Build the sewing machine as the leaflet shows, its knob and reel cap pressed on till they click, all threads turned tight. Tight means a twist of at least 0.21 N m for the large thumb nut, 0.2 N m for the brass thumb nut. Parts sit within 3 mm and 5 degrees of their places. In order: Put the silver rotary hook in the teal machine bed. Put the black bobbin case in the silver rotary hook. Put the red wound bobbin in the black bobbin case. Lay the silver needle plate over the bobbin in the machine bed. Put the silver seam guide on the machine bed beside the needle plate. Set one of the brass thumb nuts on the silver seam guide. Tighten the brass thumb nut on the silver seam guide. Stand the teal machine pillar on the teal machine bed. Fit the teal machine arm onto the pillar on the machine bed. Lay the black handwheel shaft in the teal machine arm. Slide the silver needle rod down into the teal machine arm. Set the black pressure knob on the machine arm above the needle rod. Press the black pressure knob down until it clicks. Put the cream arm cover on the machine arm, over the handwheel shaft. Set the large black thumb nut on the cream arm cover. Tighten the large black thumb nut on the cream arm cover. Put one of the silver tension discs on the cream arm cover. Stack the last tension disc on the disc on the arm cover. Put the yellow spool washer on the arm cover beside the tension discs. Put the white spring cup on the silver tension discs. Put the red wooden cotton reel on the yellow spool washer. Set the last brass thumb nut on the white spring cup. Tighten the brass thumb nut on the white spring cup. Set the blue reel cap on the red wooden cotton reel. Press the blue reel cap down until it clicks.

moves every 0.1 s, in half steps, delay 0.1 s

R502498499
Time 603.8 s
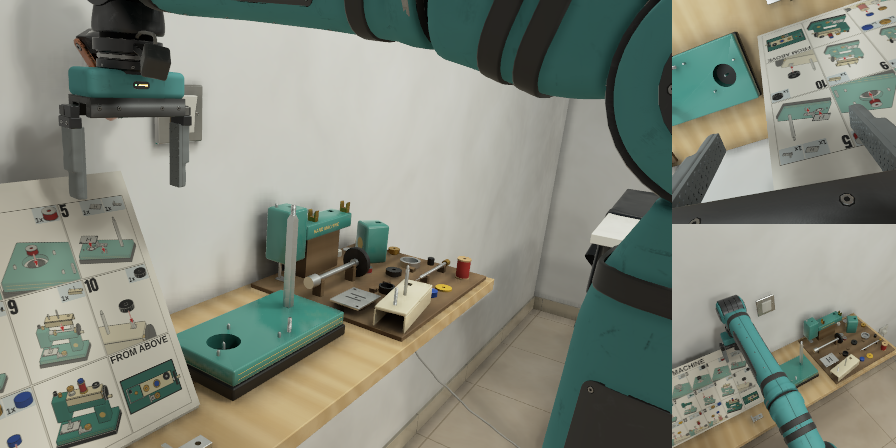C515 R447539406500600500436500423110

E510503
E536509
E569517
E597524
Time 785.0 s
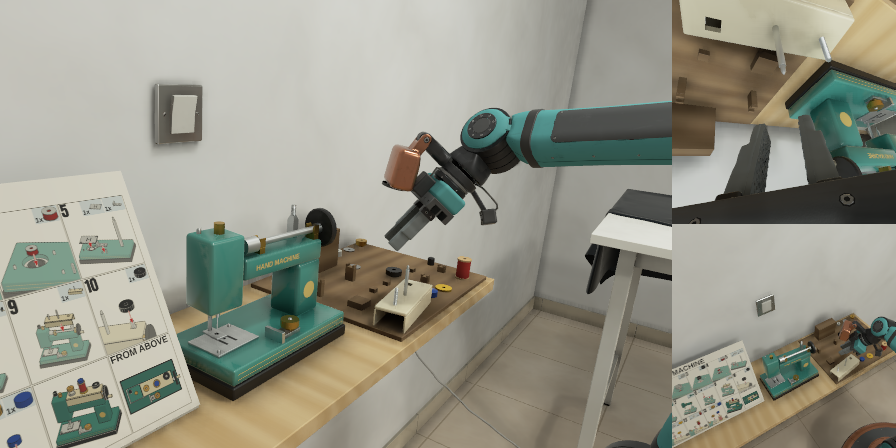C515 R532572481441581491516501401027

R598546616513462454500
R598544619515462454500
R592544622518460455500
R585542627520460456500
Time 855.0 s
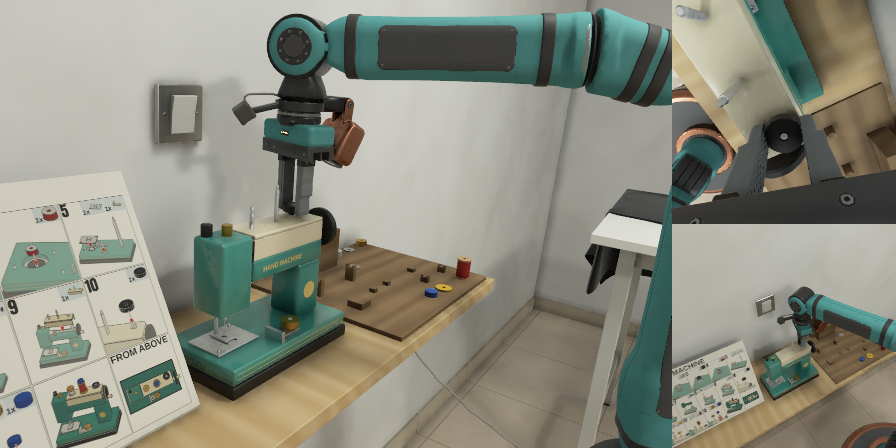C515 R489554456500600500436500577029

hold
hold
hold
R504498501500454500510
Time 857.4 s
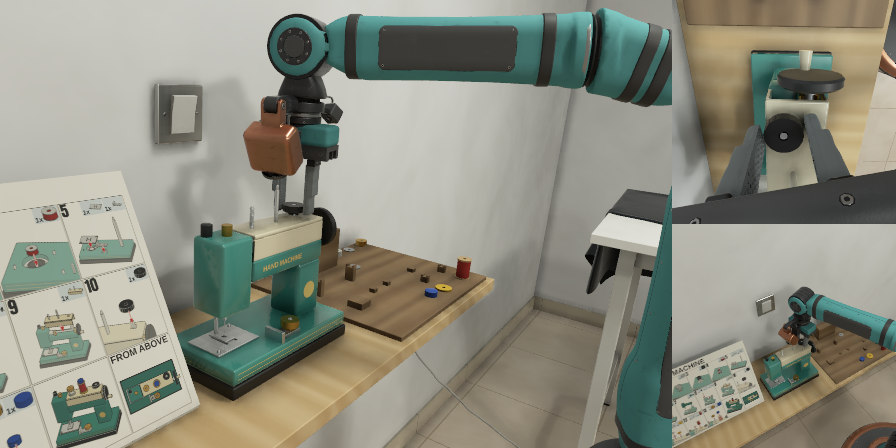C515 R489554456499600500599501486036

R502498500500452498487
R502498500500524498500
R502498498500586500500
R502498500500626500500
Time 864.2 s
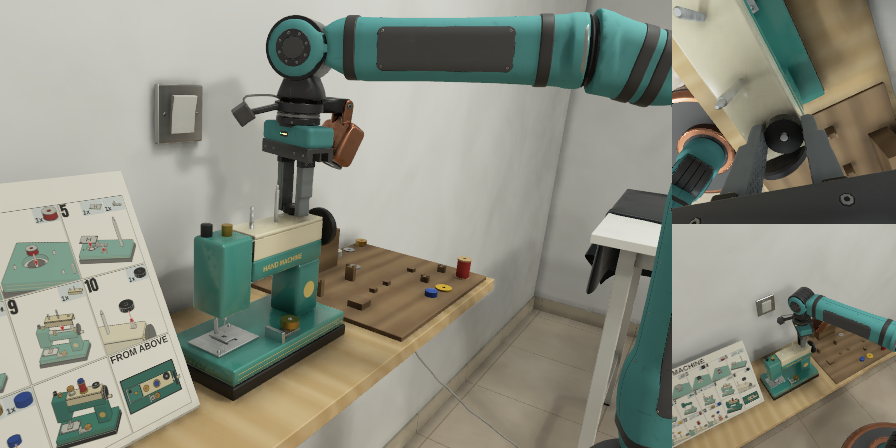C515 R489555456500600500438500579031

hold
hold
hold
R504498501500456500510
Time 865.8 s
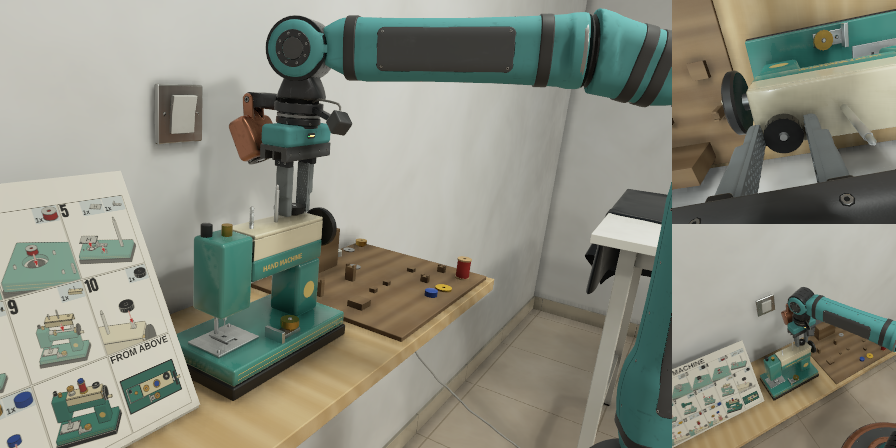C515 R489555456500600500467500406036

R503498501500358500500
R504496499500360500500
R504496500498360500500
R502496501498360501500
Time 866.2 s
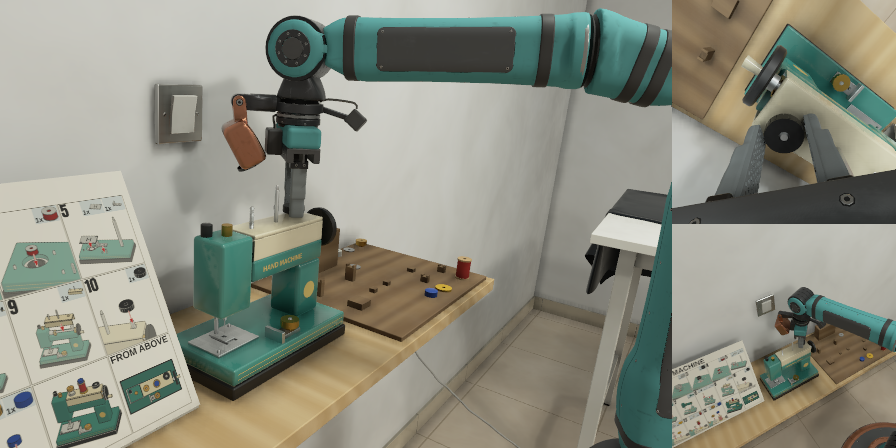C515 R489555456500600501535500406036

R502498501499366502500
R503498500500402500500
R503498500500452500482
R502498499500520500500
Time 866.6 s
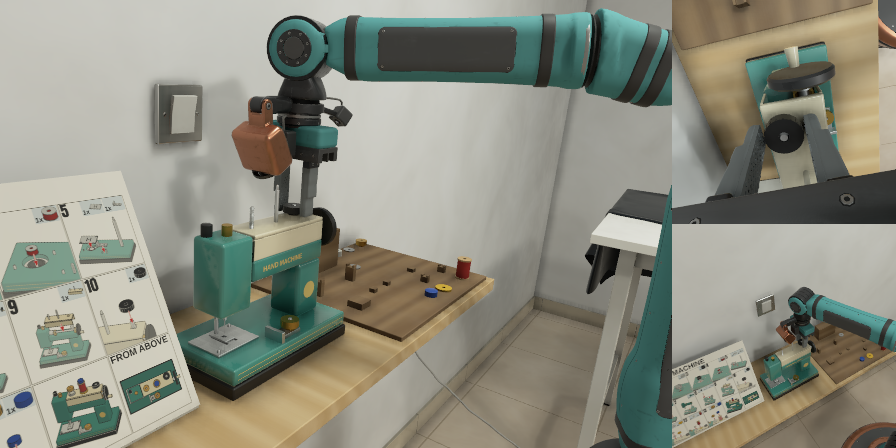C515 R489555456500600500587500451035

R502498499500576500500
R503498501500614500500
R503498500500628500500
R503498500500632500500
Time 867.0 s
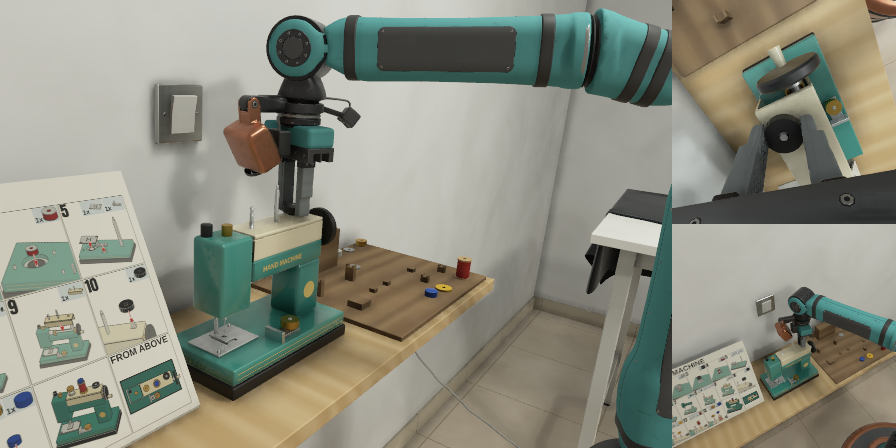C515 R489555456500600500552500415030

R503498499500634500500
R502498501500634500500
R502498500500634500500
R502498500500634500500
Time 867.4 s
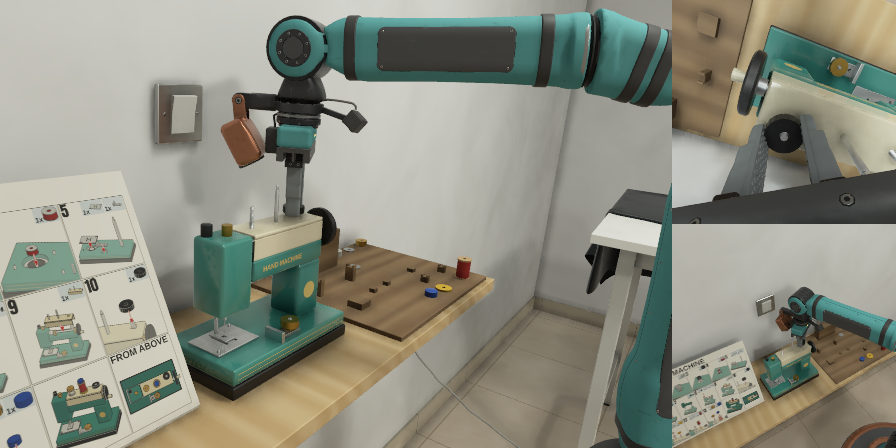C515 R489555456500600500489500401029

R502498500500634500500
R503498501500634500500
R503498501500636500500
R503498500500638500500
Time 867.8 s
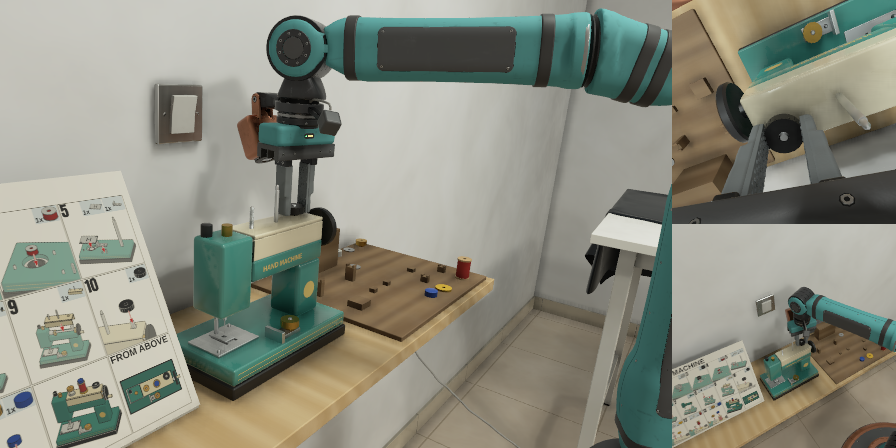C515 R489555456500600500425500434029

R503498500500638500500
R503498499500638500500
R502498501500632500500
R502496500500596500500
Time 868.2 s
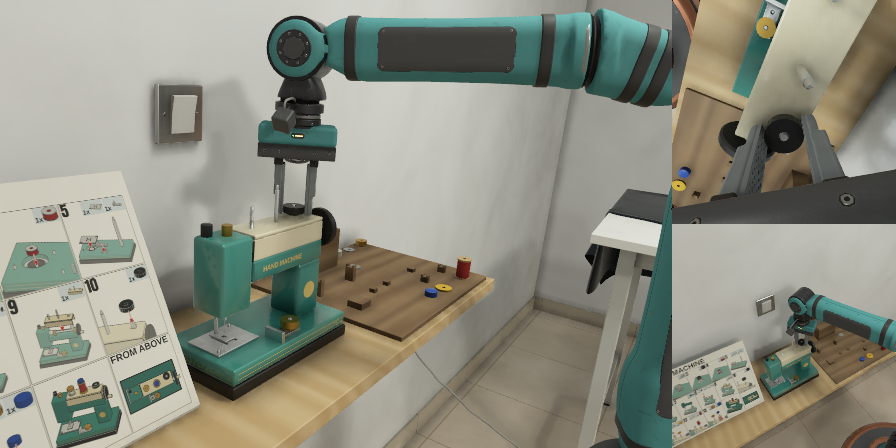C515 R489555456500600500400500503031

R502496502500554500500
hold
hold
hold
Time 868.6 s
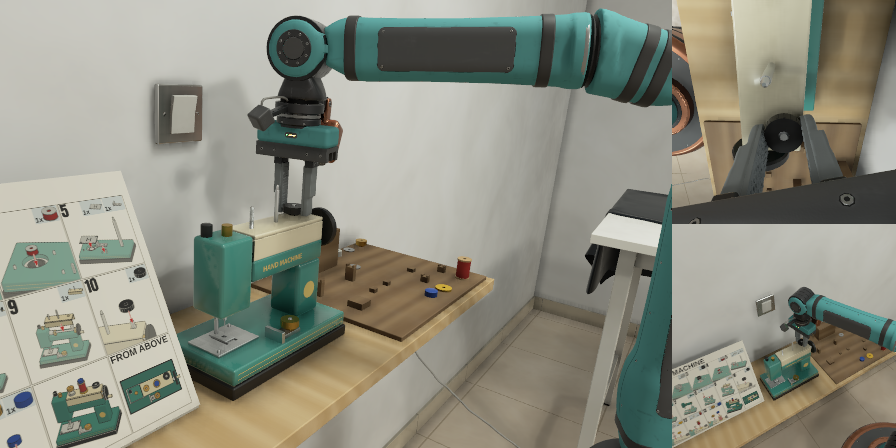C515 R489555456500600500406500533030

R502496499500504500500
hold
R502496499500520500500
R502496499500552500500
R502496499500580500500
R503498501500598500500
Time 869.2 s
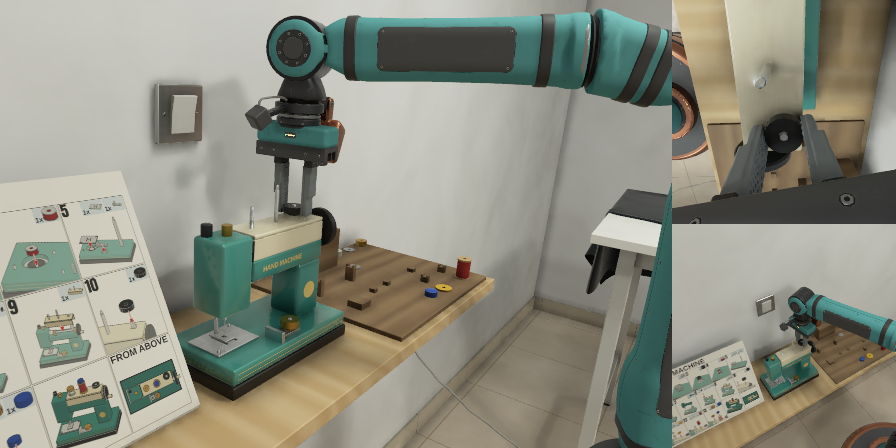C515 R489555456500600500409500542031

R503498501500586500500
R503498500500556500500
hold
hold
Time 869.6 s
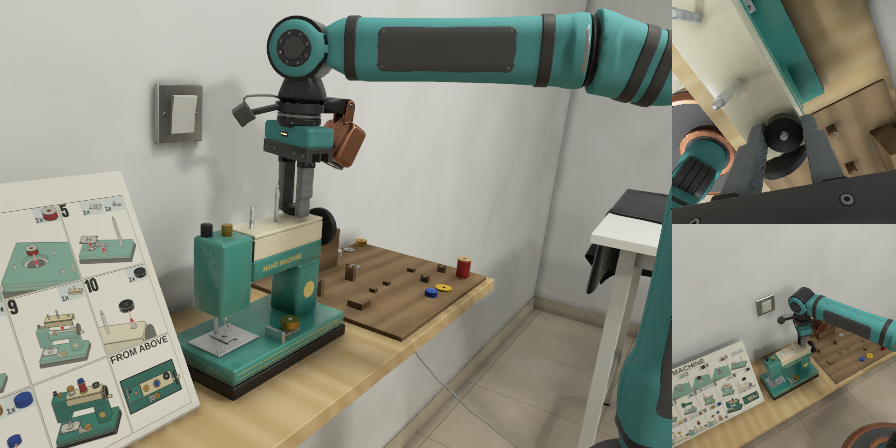C515 R489555456500600500438500578030

hold
hold
R503498500500500500510
R503498500500500500507
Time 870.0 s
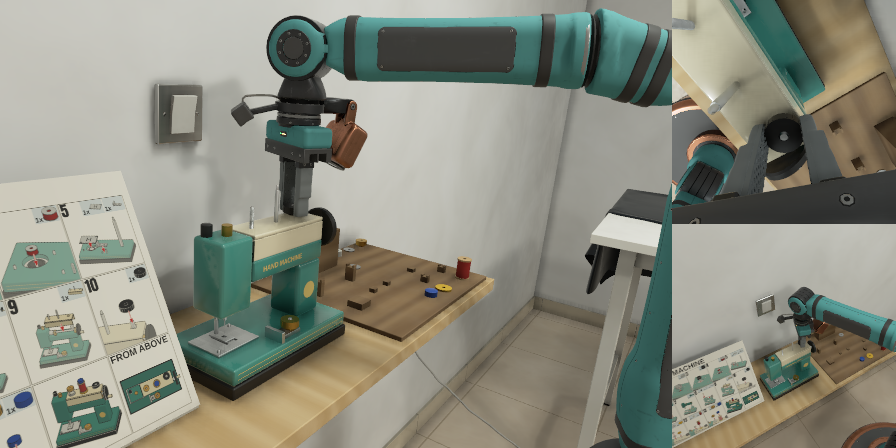C515 R489555456500600500441500581032

hold
hold
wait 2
R503480500
R506464502500498500500
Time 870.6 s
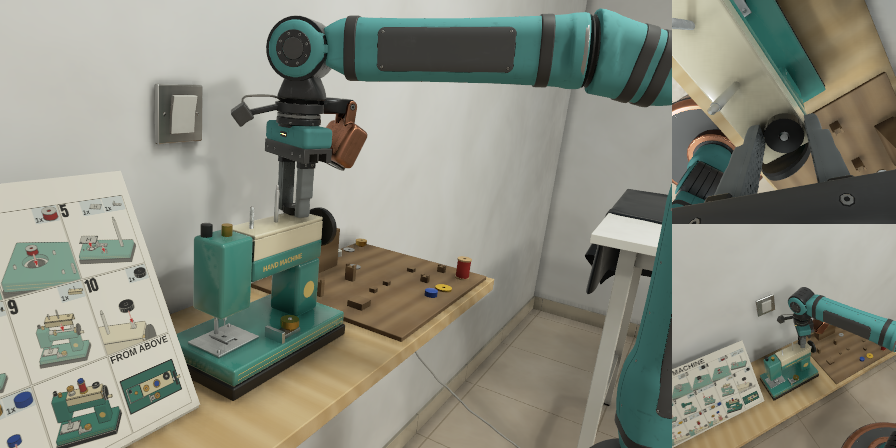C515 R489555456500600500441500581036

R518452509500488500500
R534456518500474500534
R547472524500458500500
R551492526500446500500
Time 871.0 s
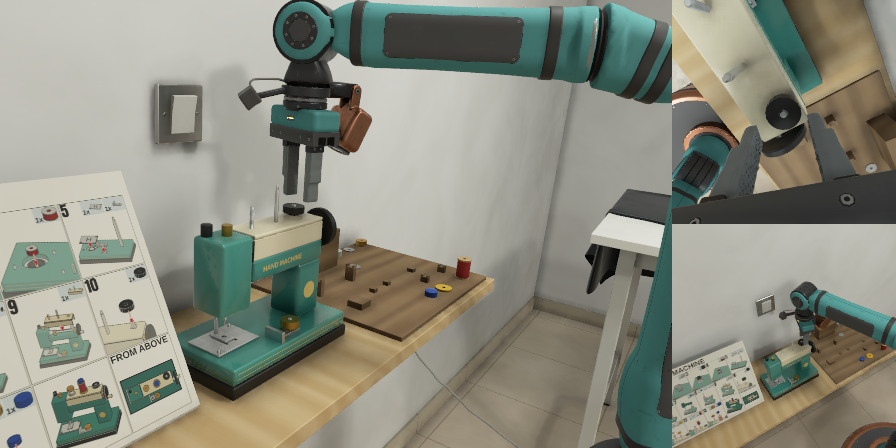C515 R492548458500600500434500575053

R547512522500452500500
R537522520500468500500
R524520512500484500500
hold
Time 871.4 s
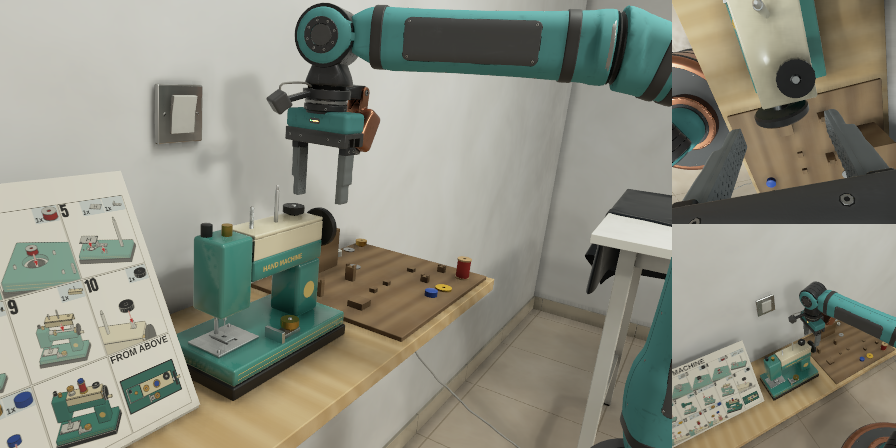C515 R499550462500600500418500557070

R507502503
hold
hold
hold
R502498499
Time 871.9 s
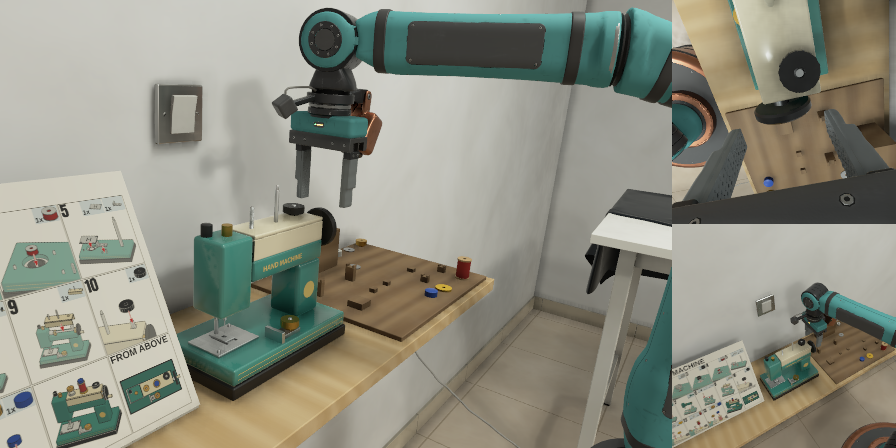C515 R500551462500600500417500556070

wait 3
R503514501
R503528501
R503544501
R503550498
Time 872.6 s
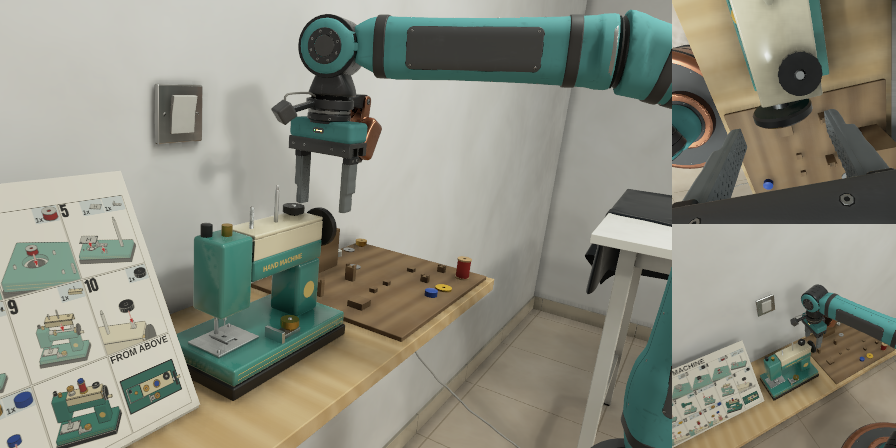C515 R500555462500600500417500556070

R503548498
R503536498
R503522501
hold
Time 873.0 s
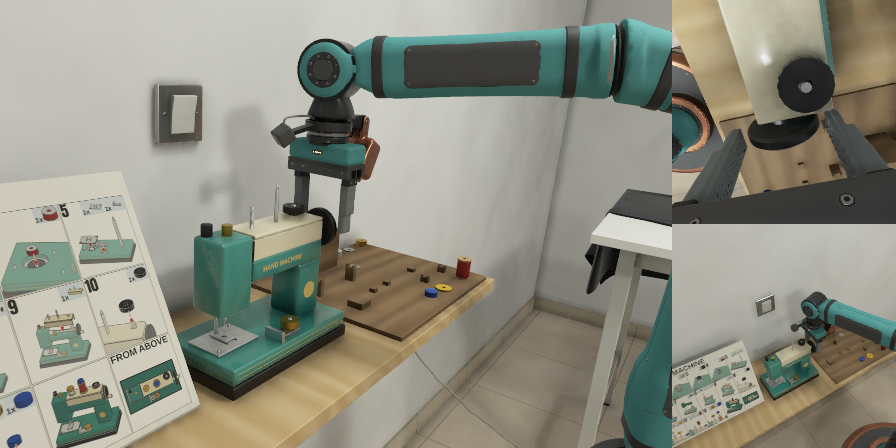C515 R500562462500600500417500556070

hold
hold
R502498499501500502486
hold
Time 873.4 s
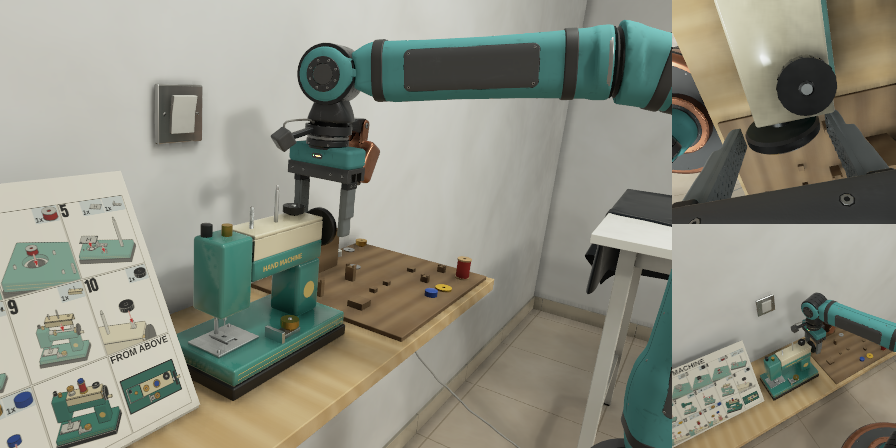C515 R500562462500600500417500556060

hold
hold
hold
R502498499500500500497
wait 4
R502498499
hold
hold
R502498499498500497500
R502498499496500493500
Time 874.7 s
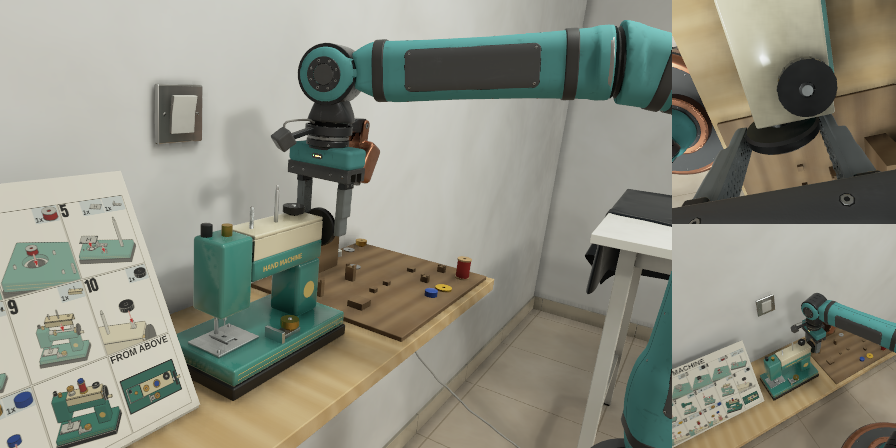C515 R500562462500600500417500556059

R502498499493500490500
R502498499491500487500
R502498499491500487500
R502498499490500485500
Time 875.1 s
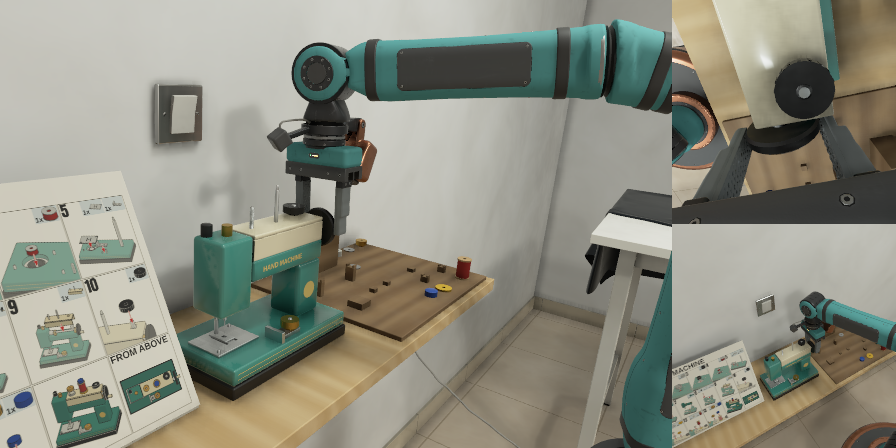C515 R500562462506600496417507556059

R502498499490500485500
R502498499491500487500
R502498499492500488500
R502498499494500492500
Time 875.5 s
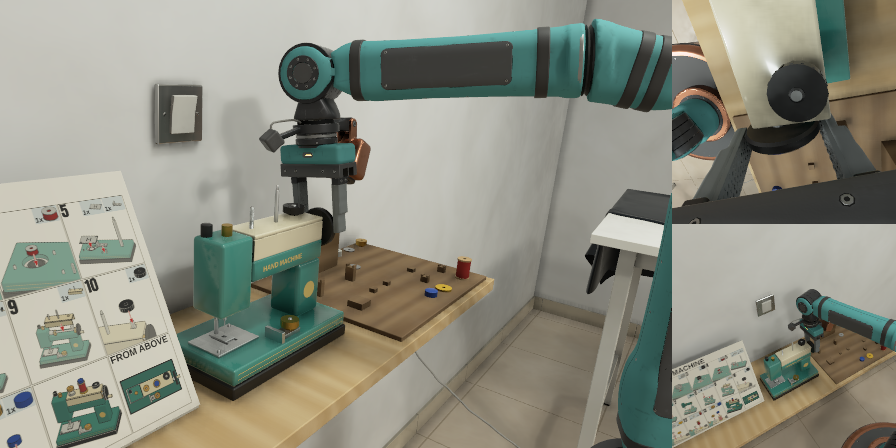C515 R500562462514599491418516555059

R502498499496500493497
hold
hold
hold
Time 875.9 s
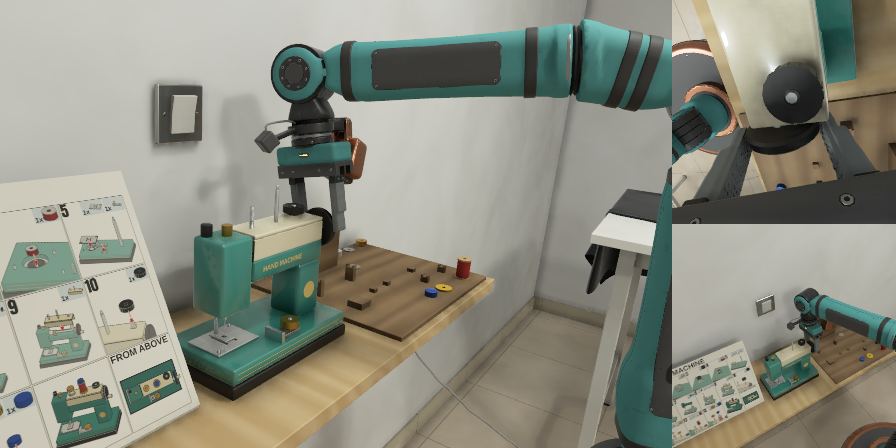C515 R500562462517598489419521555059

hold
hold
R502498499501500502511
hold
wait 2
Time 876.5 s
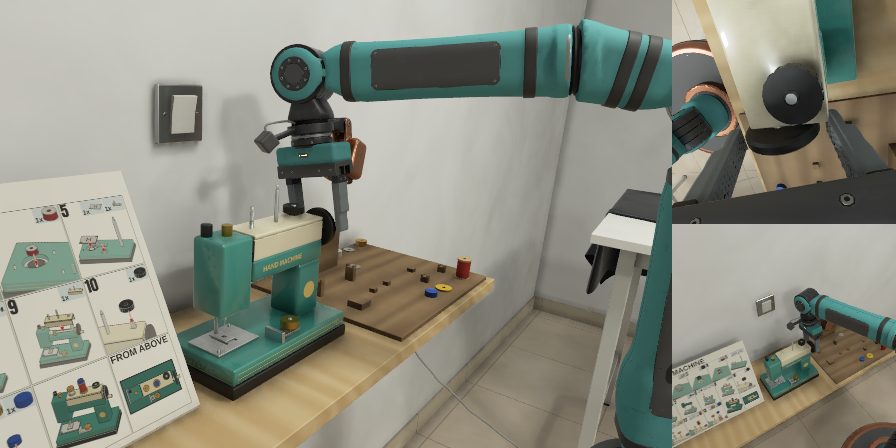C515 R500562462517598489419520555070

hold
R503498501
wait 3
R503482501
R503464501
R503440501
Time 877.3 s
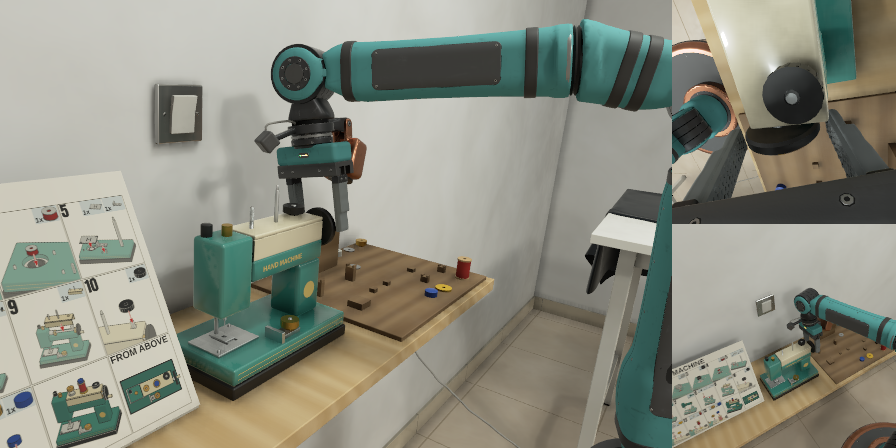C515 R500561462517598489419520555070

R506426498
R529428493498504501500
R554444490498510504500
R567484520498518508500
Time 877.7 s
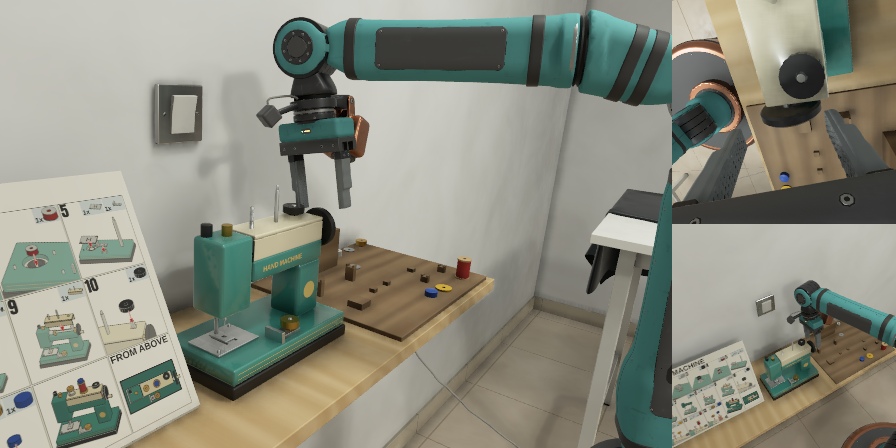C515 R500552462517598489419520555070

R563524559498526511468
R551556594498530514500
R541570610498532514500
R535572615500532516500
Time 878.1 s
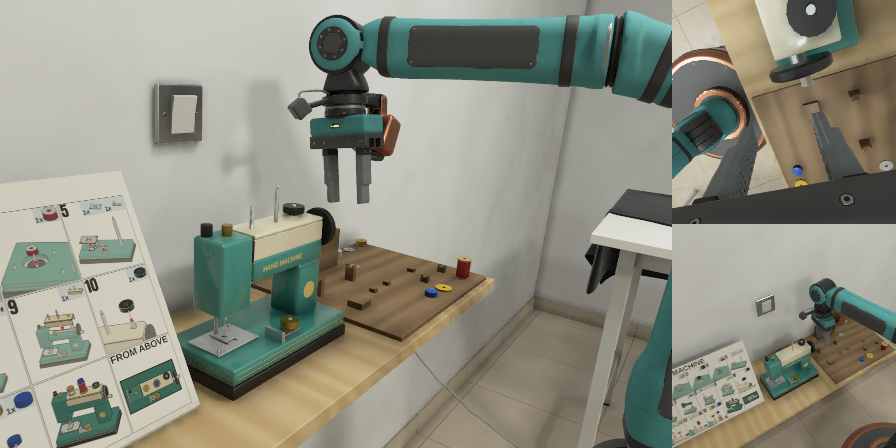C515 R511555471508599485427516566038

R533574617502532514500
R531574617503532514500
R530574619504532514500
R530574621504532514500
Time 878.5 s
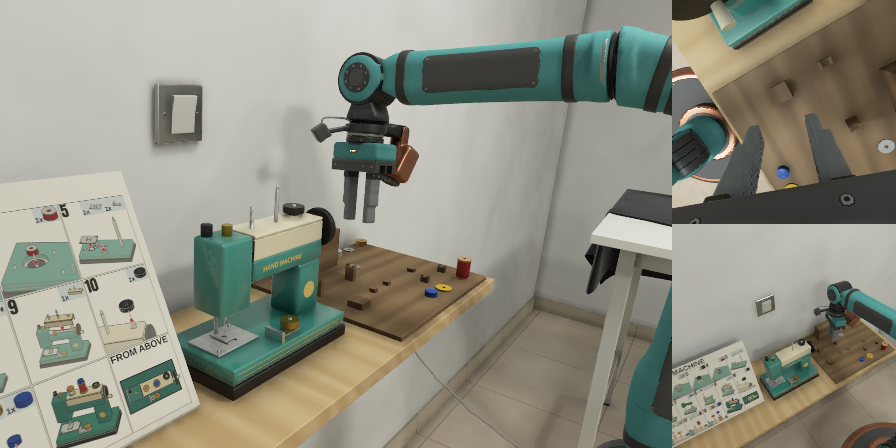C515 R516567490498599485439511578038

R530574620505532514500
R524574621505532513500
R515574620508532514500
R502570616507528513500
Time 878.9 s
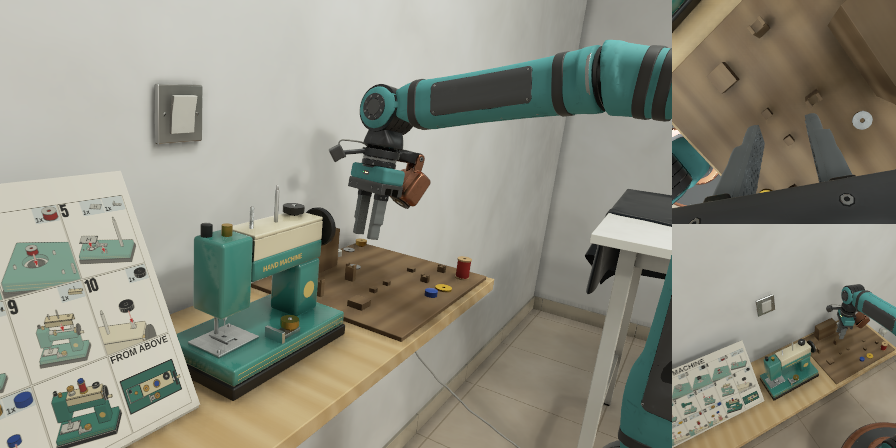C515 R520578507489598487451506587038

R486566607506524510500
R474552585506516507500
R471536559
R477518532
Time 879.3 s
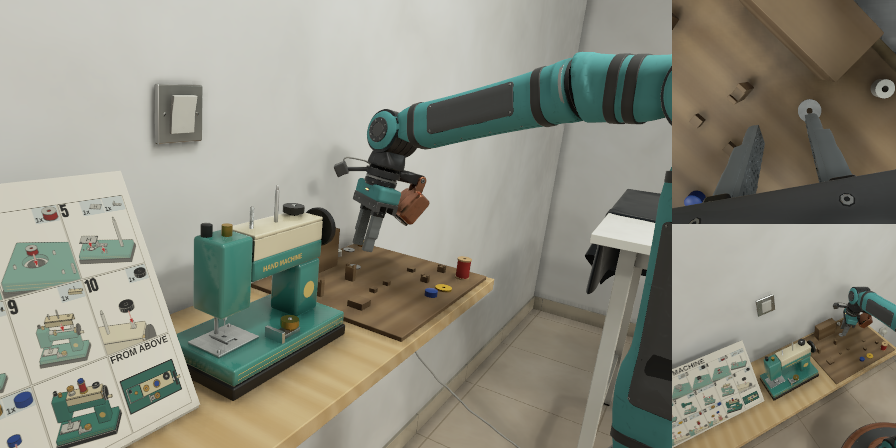C515 R518590526481598492464501593038

R488508515502502501500
hold
hold
R501498498
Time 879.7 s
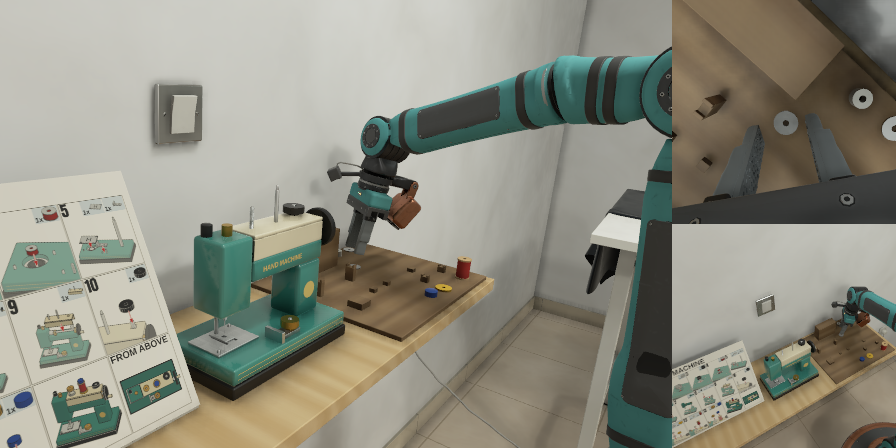C515 R516591529480598493465500594038

hold
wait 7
R501508498
R501520496
R501534496
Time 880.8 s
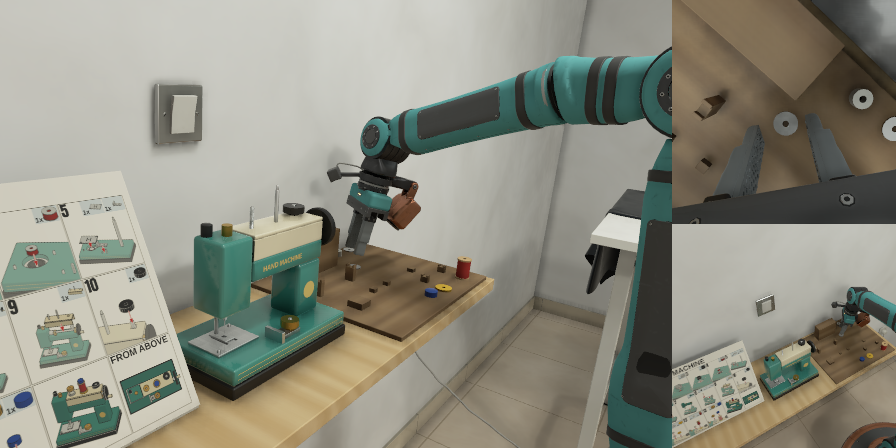C515 R516592529480598493465500594038

R503538499
R502536501
R503528499
R501516498
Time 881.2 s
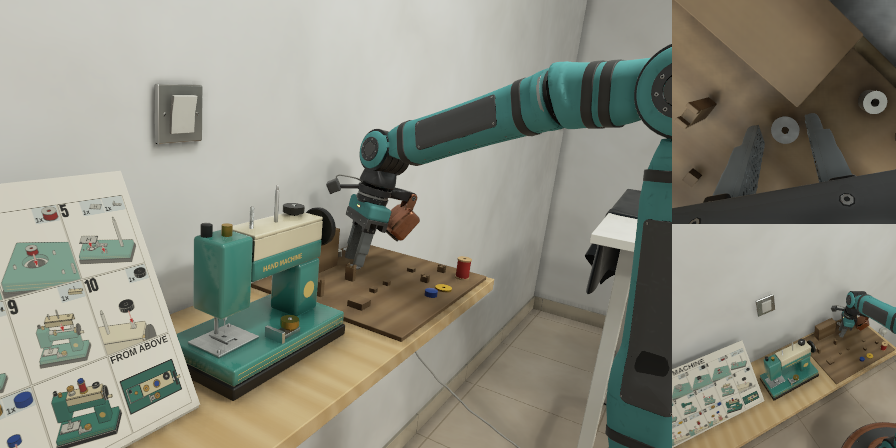C515 R516598529480598493465500594038

R501506498
hold
hold
hold
R503498499500500500478
